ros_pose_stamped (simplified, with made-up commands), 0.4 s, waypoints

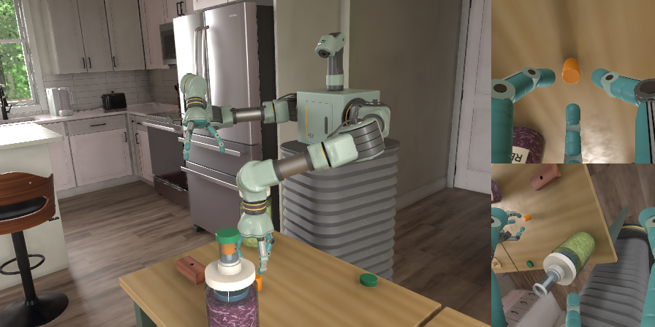R 556 -66 310, 15 43 -89, -67 -61 -41, 142, tips 0 -80 147, 69 40 147, -69 40 147. L 561 330 74, 1 0 -100, -94 -34 -1, 45, tips 0 31 147, 26 -15 146, -26 -15 146. Base. Camera 994 1159 597, -43 -86 -26, -89 46 -5
right_pose: {position: {x: 0.5557, y: -0.0658, z: 0.3095}, orientation: {x: -0.898, y: 0.372, z: 0.012, w: 0.235}}
right_gripper: {position: 0.1421}
right_thumb: {thumb_x: 0.0000, thumb_y: -0.0800, thumb_z: 0.1471}
right_index: {index_x: 0.0695, index_y: 0.0401, index_z: 0.1469}
right_middle: {middle_x: -0.0690, middle_y: 0.0400, middle_z: 0.1467}
left_pose: {position: {x: 0.5606, y: 0.3299, z: 0.0741}, orientation: {x: -0.819, y: 0.574, z: -0.003, w: 0.001}}
left_gripper: {position: 0.0447}
left_thumb: {thumb_x: 0.0000, thumb_y: 0.0309, thumb_z: 0.1467}
left_index: {index_x: 0.0262, index_y: -0.0150, index_z: 0.1465}
left_middle: {middle_x: -0.0259, middle_y: -0.0151, middle_z: 0.1463}
base: {forward: 0.0000, left: 0.0000, turn_left: 0.000}

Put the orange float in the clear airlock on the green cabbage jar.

right_pose: {position: {x: 0.5551, y: -0.0657, z: 0.3099}, orientation: {x: -0.898, y: 0.372, z: 0.012, w: 0.235}}
right_index: {index_x: 0.0691, index_y: 0.0397, index_z: 0.1467}
right_middle: {middle_x: -0.0698, middle_y: 0.0397, middle_z: 0.1468}
left_pose: {position: {x: 0.5614, y: 0.3316, z: 0.0605}, orientation: {x: -0.820, y: 0.573, z: -0.001, w: 0.000}}
left_gripper: {position: 0.0452}
left_thumb: {thumb_x: 0.0000, thumb_y: 0.0301, thumb_z: 0.1461}
left_index: {index_x: 0.0266, index_y: -0.0150, index_z: 0.1466}
left_middle: {middle_x: -0.0262, middle_y: -0.0154, middle_z: 0.1464}
base: {forward: 0.0001, left: 0.0000, turn_left: 0.000}
